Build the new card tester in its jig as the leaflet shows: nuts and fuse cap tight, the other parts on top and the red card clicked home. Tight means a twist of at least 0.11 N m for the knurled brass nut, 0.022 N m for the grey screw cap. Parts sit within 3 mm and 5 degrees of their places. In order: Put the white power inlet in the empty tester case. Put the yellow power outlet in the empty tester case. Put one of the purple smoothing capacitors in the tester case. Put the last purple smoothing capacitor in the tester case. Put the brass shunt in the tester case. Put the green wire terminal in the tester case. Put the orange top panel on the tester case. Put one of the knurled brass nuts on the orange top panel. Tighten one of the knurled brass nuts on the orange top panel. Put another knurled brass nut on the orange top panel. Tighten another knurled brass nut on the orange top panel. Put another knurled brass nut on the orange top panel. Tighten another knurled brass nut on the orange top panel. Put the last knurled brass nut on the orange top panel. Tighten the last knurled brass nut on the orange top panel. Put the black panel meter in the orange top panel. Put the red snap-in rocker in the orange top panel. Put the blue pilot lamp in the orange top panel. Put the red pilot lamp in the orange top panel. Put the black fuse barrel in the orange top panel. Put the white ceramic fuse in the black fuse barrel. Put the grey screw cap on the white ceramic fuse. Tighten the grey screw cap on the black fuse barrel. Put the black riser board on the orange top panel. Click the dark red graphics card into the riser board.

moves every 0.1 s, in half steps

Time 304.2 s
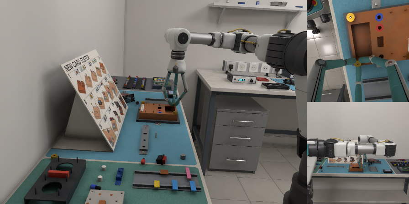C518 R527586521500600500421500562010t500489697i510503697m490508698e607516560

R503496499500516500500i462493482m530472481
R503498499500516500500
R503498499500518500500
R503498499499518502500i462495482m528471481
R503498499499516502500
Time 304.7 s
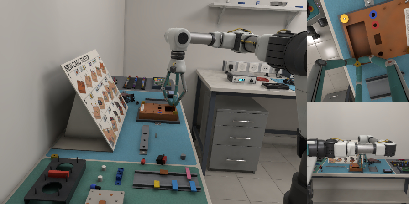C518 R527586521500600500430500572010t500489697i510502697m491509698e607516560

R503498499499512502500i461497482m528469481
hold
hold
Ri461498482m527467481
hold
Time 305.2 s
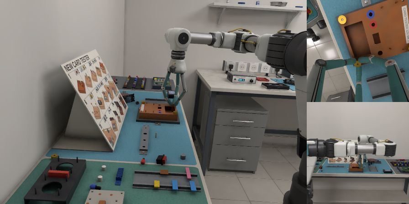C518 R527586521500600500433500574009t500489697i510502697m491509698e607516560

Rt501522491i461499482
R503496499500504500500
R503498499500508500500t501522491i461500482m526466480
R503498499500512500500
R503498499498512499500
R503498499498510499500i460501483m526465481
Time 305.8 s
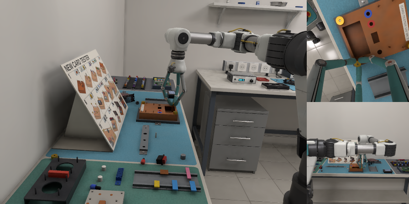C518 R527586521500600500437500577009t500489697i510502697m491509698e607515560

hold
Rt501521491i460502483m525464480
hold
hold
Rt500511496i480498493m516485492
Rt500500501i500499500m501500500
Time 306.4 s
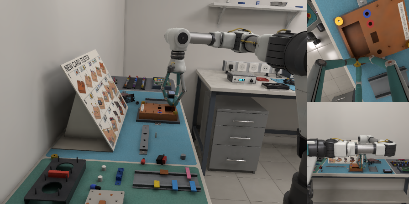C518 R527586521500600500438500579010t500489697i510502697m490509698e607515560

Rt500499500i501501500m499500500
R503498499t500498500m498500500
Ri500502500m498499500
Rt500499500
Ri499502500
Ri499503500
Rt500501500
hold
R503490499
